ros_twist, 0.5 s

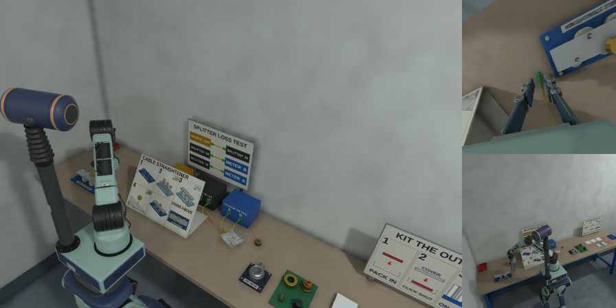R 381 440 847, 0 0 -100, 19 98 0, 26. Base. Camera -498 -798 1977, 74 41 -53, 52 -85 8

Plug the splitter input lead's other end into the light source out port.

twist: {linear: {x: 0.018, y: -0.006, z: -0.045}, angular: {x: 0.00, y: 0.00, z: 0.00}}
gripper: {position: 0.026}
cmd_vel: {linear: {x: 0.000, y: 0.000}, angular: {z: 0.000}}
